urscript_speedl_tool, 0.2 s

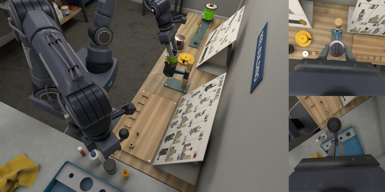R -102 516 202, 0 100 0, 63 0 -78, 9. L 156 578 742, 36 92 -17, -42 0 -91, 50. Base. Camera 802, 1 79 61, 100 -2 0

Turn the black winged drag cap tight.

speedl(in_tool([0.000, 0.000, 0.000, 0.00, 0.00, 0.00]), a=5) # right
rq_move(255) # right
speedl(in_tool([0.004, -0.002, 0.000, 0.02, -0.64, 0.01]), a=5) # left
rq_move(139) # left
set_base([0.000, 0.000, 0.00])
